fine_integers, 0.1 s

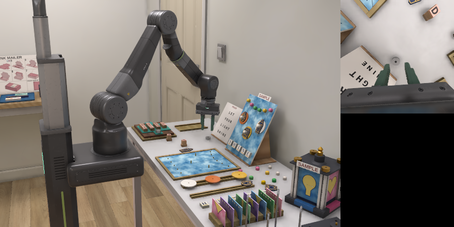R 561 106 63, -1 0 -100, -81 58 1, 35. Base. Camera -217 -1478 653, 33 90 -28, 94 -35 -1
56091,10609,6261,14370,-27896,-97,3538,0,0,0

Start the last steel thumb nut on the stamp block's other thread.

56567,10304,5264,15573,-27227,-3,3538,2,6,0
